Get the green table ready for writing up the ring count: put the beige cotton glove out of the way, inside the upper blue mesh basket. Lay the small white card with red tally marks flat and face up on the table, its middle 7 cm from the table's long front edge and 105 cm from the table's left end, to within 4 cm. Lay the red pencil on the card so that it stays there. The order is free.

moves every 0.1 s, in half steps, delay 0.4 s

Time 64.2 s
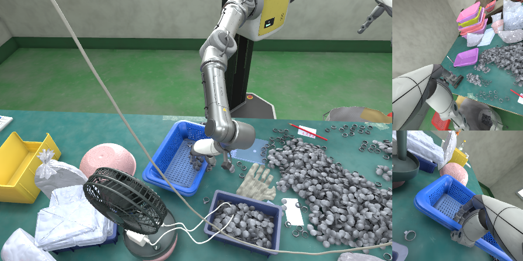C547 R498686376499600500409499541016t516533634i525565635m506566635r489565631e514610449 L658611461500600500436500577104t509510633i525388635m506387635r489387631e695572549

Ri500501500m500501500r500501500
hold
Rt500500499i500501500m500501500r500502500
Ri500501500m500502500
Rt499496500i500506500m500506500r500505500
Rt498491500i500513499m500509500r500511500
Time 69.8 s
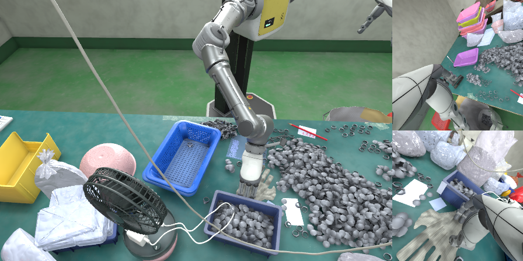C547 R540698361500600500469500405040t514523634i525579635m506579635r489580631e508605451 L658611461500600500436500577104t509510633i525388635m506387635r489387631e695572549

R500502500t503531487i499480494m500489497r500496500
R500500502t501518492i499484495m500491498r500495500
R500500502t500517492m500494499r500495500
R498500500t501518492i498483495m500493499r500495500
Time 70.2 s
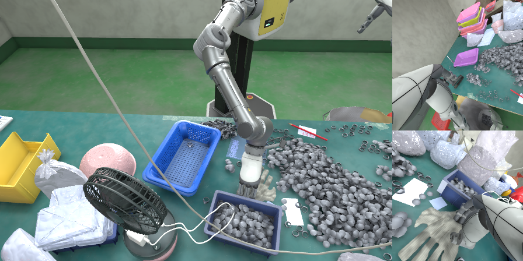C547 R540699360500600500468500405022t516535632i524573634m506574634r489574631e509606451 L658610461500600500436500577104t509510633i525388635m506387635r489387631e695572549

Rt501518491i498482494m500492498r500495500
R498502500t501519491i498481494m499492498r500496500
R498502500t501521490i498480493m499491497r500496500
R498502500t502522489m499490497
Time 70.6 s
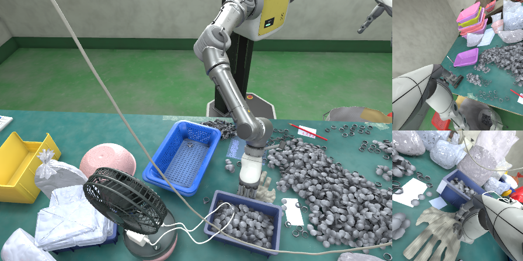C547 R540699359500600500469500405000t519550628i525566633m506566633r489569631e509607451 L658610461500600500436500577104t509510633i525388635m506387635r489387631e695572549

R498502500t502524487i497479491m500490496r500497500
R498502498t502525487i496479491m500489496r500497500
Rt502525486
R500502500t502526486i495479491
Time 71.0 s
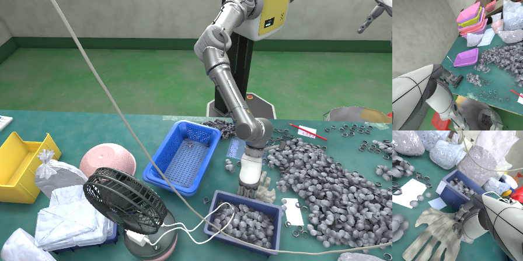C547 R539699359500600500468500405000t519550629i525565634m506564634r489564631e509607450 L658610461500600500436500577104t509510633i525388635m506387635r489387631e695572549

Rt503526486m500489495r500499500
Rt503526486
Rt503527485i494478491m500489495r500499500
Rt503527485r500499500
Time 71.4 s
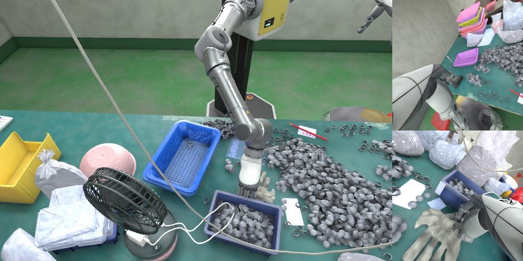C547 R539699358500600500469500405000t519550629i526564635m506563634r489560631e510608450 L658610461500600500436500577104t509510633i525388635m506387635r489387631e695572549

Rt503527485
Rt503528485i496477490m499488495r500499500
R498504502504500499500t503528485r500499500
R498504502513500496500t503528484
R498504502523500493500t503529483i498476489m500488494r500499500
R498506502529500492500t503529483i498475489r500499500
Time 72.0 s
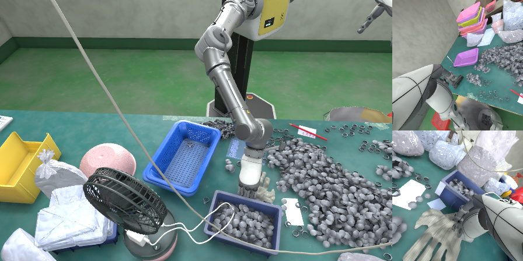C547 R539699358500600499469499405000t519550630i525563635m506562635r489558631e510608450 L658610461500600500436500577104t509510633i525388635m506387635r489387631e695572549

R499508506529500492500t503529483
R501508510525500492500t503529483
R502510512525500492500t503530483m501488494r500499500
R504512513523498493500t503530483
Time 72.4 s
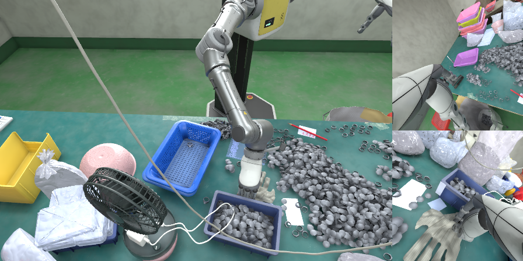C547 R539699358503600507469507405000t519549631i523564636m505561635r489557631e511610450 L658610461500600500436500577104t509510633i525388635m506387635r489387631e695572549

R504512513523498493500t503530483
R504512515519498495500t503530483
R504512515517498496500t503530483
R504512513512498498500t504530483
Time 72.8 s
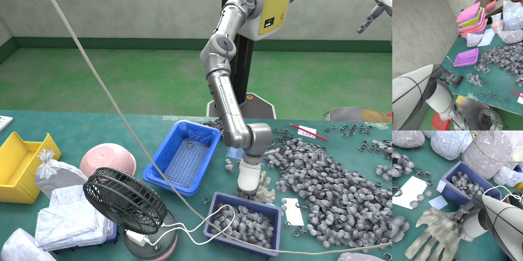C547 R539698359508597522469524408000t519549631i526564636m505560635r489557632e515615449 L658610462500600500436500577104t509510633i525388635m506387635r489387631e695572549

Rt504530483
Rt504531483
Rt504531483
Rt504531483
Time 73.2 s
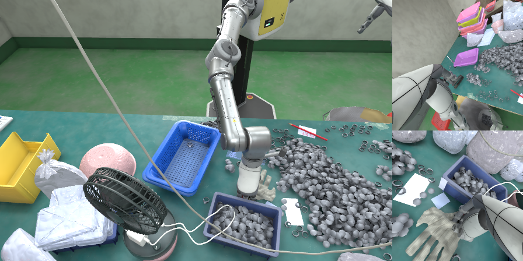C547 R540698360512594533470535411000t519549631i527562635m506560635r489556631e519619447 L658610461500600500436500577104t509510633i525388635m506387635r489387631e695572549

R503510510t504531482m499487494r500499500
R506500515t504531482
R507486519t504531482i494476489
R509466520498500502500t504531482
R510446518492500503500t504531482
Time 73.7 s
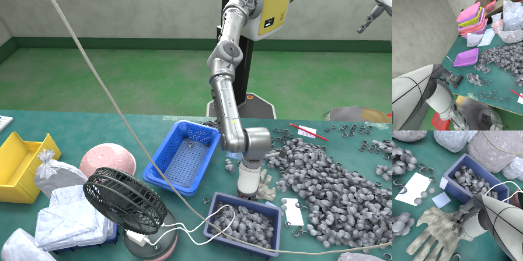C547 R540698360512593534471536412000t519549631i527562635m506561635r489556631e520620447 L658610461500600500436500577104t509510633i525388635m506387635r489387631e695572549

R510432516487500504500t504531482
R508428511483500506500t504531482
R507424509483500506500t504531482
R507420509483500506500t504531482
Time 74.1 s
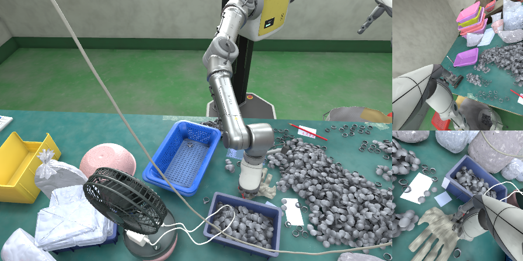C547 R542695363511594533470535411000t519549631i529562635m505561635r489555631e516615448 L658611461500600500436500577104t509510633i525388635m506387635r489387631e695572549

R504412513483504506500t504531482
R502402514483506506500t504531482
R499394518485506506500t504531482
R497390520485508506500t504531482e483448520
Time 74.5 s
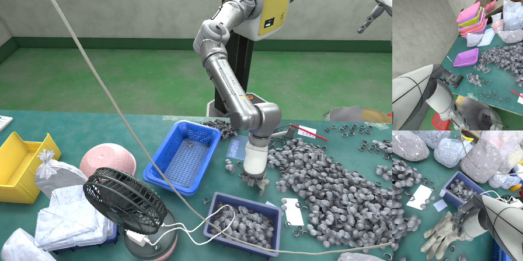C547 R543680364507597522469523408000t519550631i529562635m505561636r489555631e508603451 L658610461500600500436500577104t509510633i525388635m506387635r489387631e695572549

R484394524487508506500t504531482
R467400530489508506500t504531482r500499500
R440424538491506505500t504531482
R419448543495504503500t504531482
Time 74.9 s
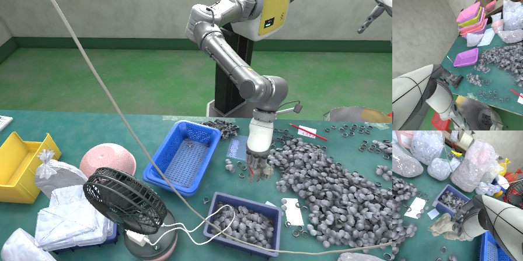C547 R543660366504600509465510407000t519550631i529562636m505561636r489555631e501591456 L658610461500600500436500577104t509510633i525388635m506387635r489387631e695572549

R404472547t504531482
R400488546500502500500t504531482
R399496544t504531482i492476489
R398496546t504531482m501486493
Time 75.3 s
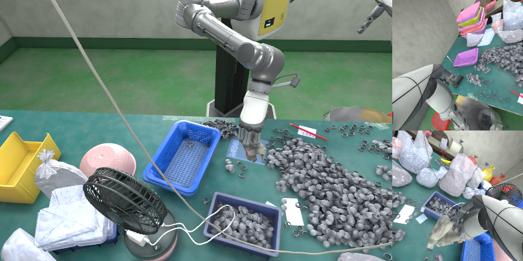C547 R534642372500600500459500409000t519550631i529562636m505561636r489554631e492583464 L658611461500600500436500577104t509510633i525388635m506387635r489387631e695572549

R398496546t504530482
R398498546502500500500t504530482i495474488
R399498544t504530482
R403498542t504530482e463502557
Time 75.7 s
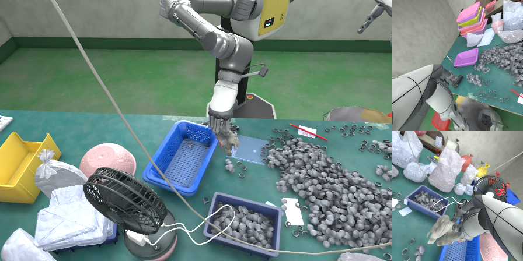C547 R513640381500600499458499409000t519550631i527563636m505561636r489554631e478581477 L658610461500600500436500577104t509510633i525388635m506387635r489387631e695572549

R422496535t504530482
R444496526t504531482
R472498514t504531482
R491498507t504530482
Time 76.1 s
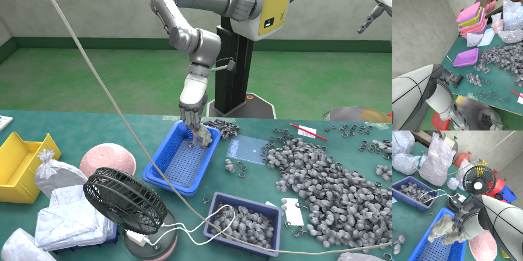C547 R492640389500600500459500409000t519550631i525563636m507561636r489554631e468578491 L658610461500600500436500577104t509510633i525388635m506387635r489387631e695572549

Rt504530482
Rt504531482
Rt504531482
Rt504531482
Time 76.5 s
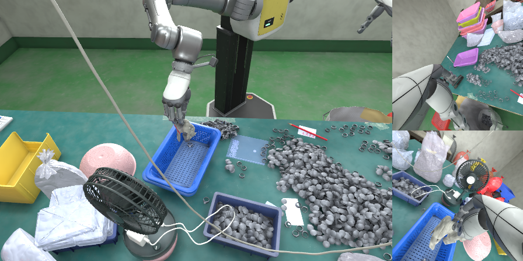C547 R482640394500600500459500409000t519551631i525564636m507561636r489554631e463579499 L658610461500600500436500577104t509510633i525388635m506387635r489387631e695572549

Rt504531482
Rt504531482
Rt504531482m499485493
Rt504531482
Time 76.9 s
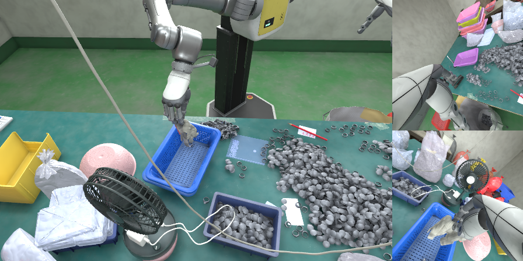C547 R482640394500600500459500409000t519551631i525564636m507561636r489554631e463579499 L658610461500600500436500577104t509510633i525388635m506387635r489387631e695572549

Rt504531482
Rt504531482
Rt504531481i495473487
Rt504531481r500499500
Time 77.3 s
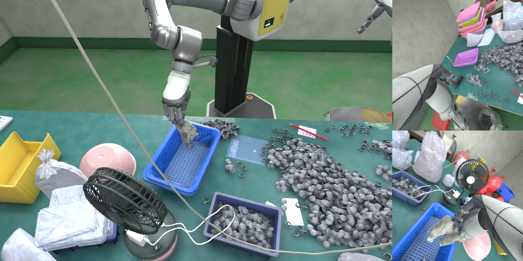C547 R482640394500600500459500409000t519551631i525564636m507561636r489554631e463579499 L658610461500600500436500577104t509510633i525388635m506387635r489387631e695572549

Rt504531481
Rt504531482i494473488
Rt504531482
Rt504531481
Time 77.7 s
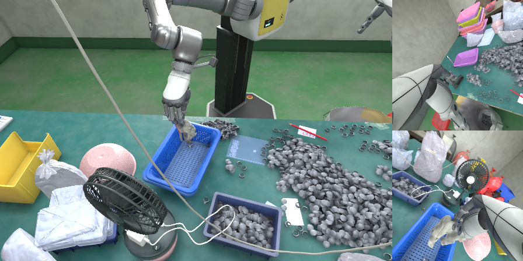C547 R482640394500600500459500409000t519551632i526564636m507561636r489554631e463579499 L658610461500600500436500577104t509510633i525388635m506387635r489387631e695572549

Rt504531481i494472487
Rt504531481
Rt504531481
Rt504531481
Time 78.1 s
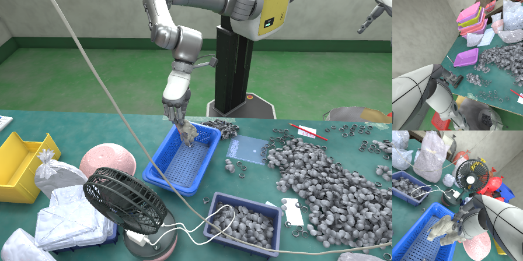C547 R482640394500600500459500409000t519551632i526564637m507561636r489553631e463579499 L658610461500600500436500577104t509510633i525388635m506387635r489387631e695572549

Rt504531481
Rt504531481
Rt504531481
Rt504531481
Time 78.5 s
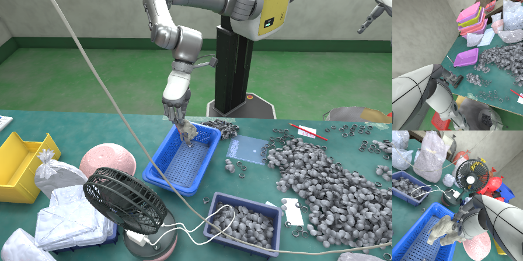C547 R482640394500600500459500409000t519551632i527564637m507561636r489553631e463579499 L658610461500600500436500577104t509510633i525388635m506387635r489387631e695572549

Rt504531481
Rt504531481
Rt504531481
Rt504531481
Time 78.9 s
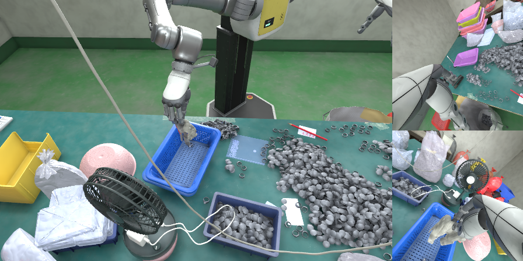C547 R482640394500600500459500409000t519551632i527564637m507561636r489553631e463579499 L658610461500600500436500577104t509510633i525388635m506387635r489387631e695572549

Rt504531481
Rt504531481
Rt504531481
Rt504531481
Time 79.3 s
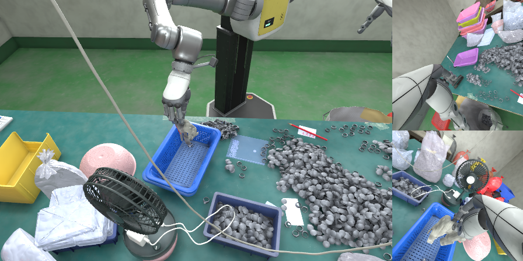C547 R482640394500600500459500409000t519551632i527564637m507561636r489553631e463579499 L658610461500600500436500577104t509510633i525388635m506387635r489387631e695572549

Rt504531481
Rt504531481
R500508500t504531481
R497532493t504531481
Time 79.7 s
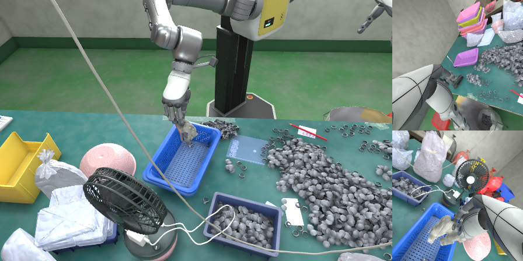C547 R482640394500600500459500409000t519551632i527564637m507561636r489553631e463579499 L658610461500600500436500577104t509510633i525388635m506387635r489387631e695572549

R496556485t504531481
R495572481t504531481
R493576481t504531481
R495576481t504531481
R492570483t504531481
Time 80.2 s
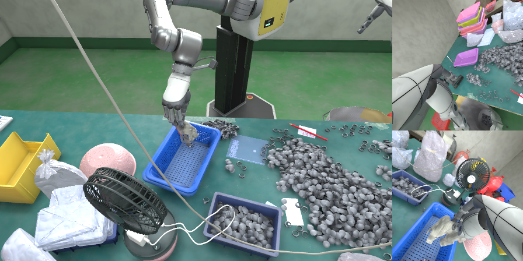C547 R481643393500600500458500409000t519551632i527564637m507561636r489553631e464579498 L658610461500600500436500577104t509510633i525388635m506387635r489387631e695572549

R492564483t504531481
R492558483t504531481
R494552485t504531481
R492546485t504531481
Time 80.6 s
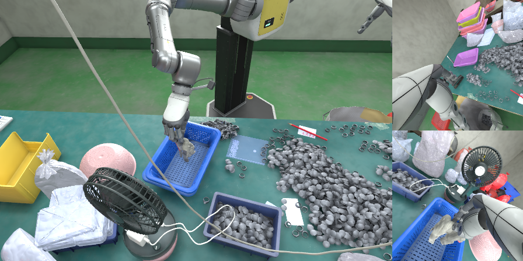C547 R480659388500600501459501409000t519551632i527564637m507561636r489553631e467580491 L658611461500600500436500577104t509510633i525388635m506387635r489387631e695572549

R492542487t504531481
R494540487t504531481
R494540487t504531481
R492538487t504531481
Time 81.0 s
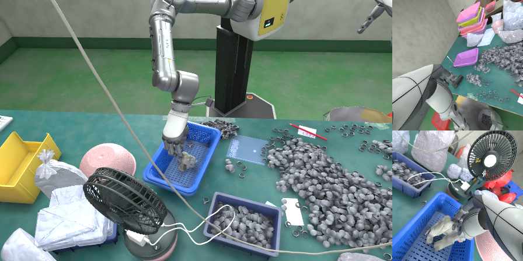C547 R479672384500600501459501409000t519551632i527564637m507561636r489553631e472582484 L658610461500600500436500577104t509510633i525388635m506387635r489387631e695572549

R494536487t504531481
R495528491t504531481
R497512495t504531481
Rt504531481
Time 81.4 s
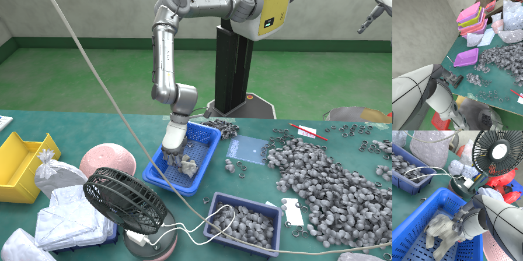C547 R477681381500600501459501409000t519551632i527564637m508561636r489553631e475586478 L658610461500600500436500577104t509510633i525388635m506387635r489387631e695572549

Rt504531481
R501496504t504531481
Rt504531481
Rt504531481
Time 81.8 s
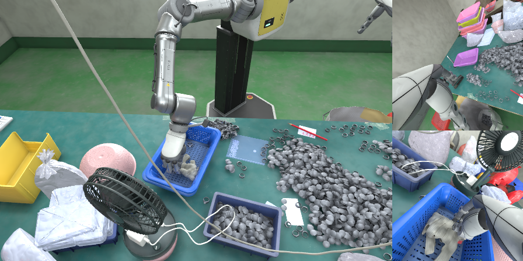C547 R476688378500600501459501409000t519551632i527564637m508561636r489553631e478589473 L658611461500600500436500577104t509510633i525388635m506387635r489387631e695572549

R501496504t504531481
Rt504531481
Rt504531481
R501496504t504531481
Rt504531481
Rt504531481
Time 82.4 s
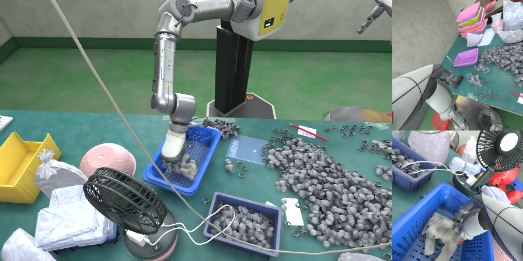C547 R476688378500600500459500409000t519551632i527564637m508561636r489553631e478589474 L658610461500600500436500577104t509510633i525388635m506387635r489387631e695572549

Rt502521489i495481492m498491495r499505501
Rt498496499i498499497m499505498r499516501
Rt496476503i499513499m499513499r500520501
Rt495471503i499515499m500515499r500521500
Rt496474502i499514500m500514500r500512499
Rt498490500i500505500m500507500
Rt500498500m500502500
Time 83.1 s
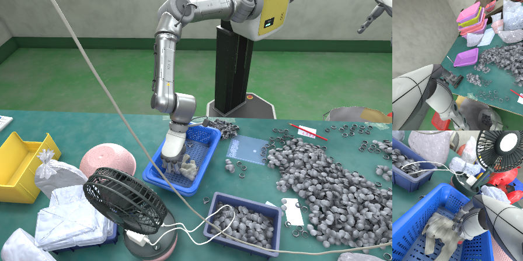C547 R476688378500600500459500409000t519550631i526565636m506562636r488559632e478589474 L658610461500600500436500577104t509510633i525388635m506387635r489387631e695572549

R502494502t500502500
R502476502
R501454504
R501434504
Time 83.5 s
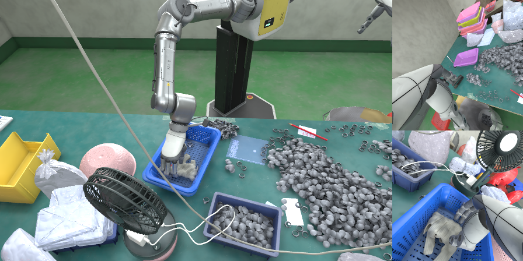C547 R476688378500600500459500409042t514521634i525580635m506579635r488579632e478589474 L658610461500600500436500577104t509510633i525388635m506387635r489387631e695572549

R501424506
R505418509
R506416513
R511412522
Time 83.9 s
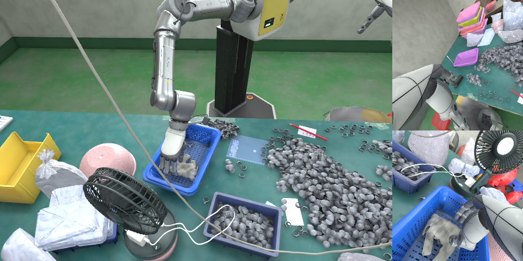C547 R476683378500600500459500409040t514523634i525579635m506579635r488579632e477587475 L658611461500600500436500577104t509510633i525388635m506387635r489387631e695572549

R515410535e471490544
R520410545e471490548
R521414548e473494545
R516430541
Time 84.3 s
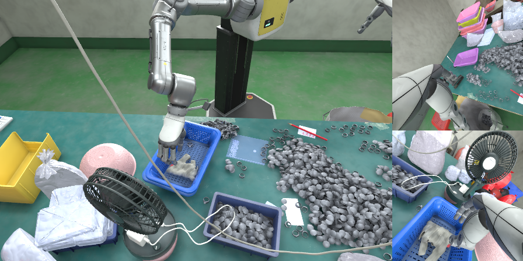C547 R477667379500600500459500409040t514523634i525579635m506579635r488579632e473583482 L658610461500600500436500577104t509510633i525388635m506387635r489387631e695572549

R514448530
R508472517
hold
hold
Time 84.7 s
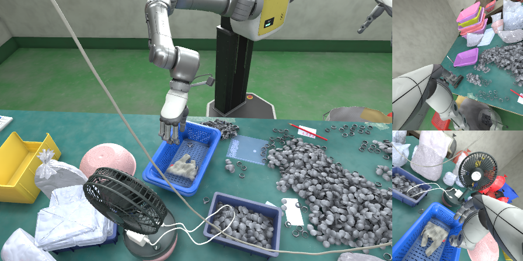C547 R480649387500600499458499409040t514523634i525579635m506579635r488579632e466580493 L658610461500600500436500577104t509510633i525388635m506387635r489387631e695572549

hold
hold
hold
hold
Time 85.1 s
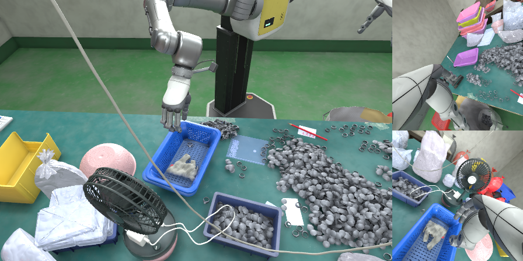C547 R482643391500600500459500409040t514523634i525579635m506579635r488579632e464580497 L658611461500600500436500577104t509510633i525388635m506387635r489387631e695572549

hold
hold
hold
hold
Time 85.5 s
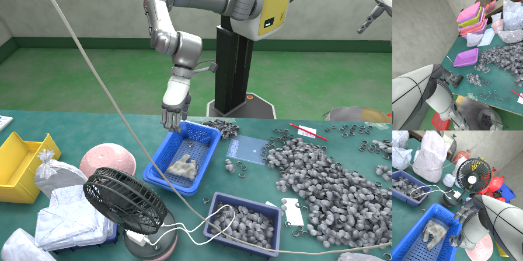C547 R482643391500600500459500409040t514523634i525579635m506579635r488579632e464580496 L658610461500600500436500577104t509510633i525388635m506387635r489387631e695572549

hold
hold
hold
hold
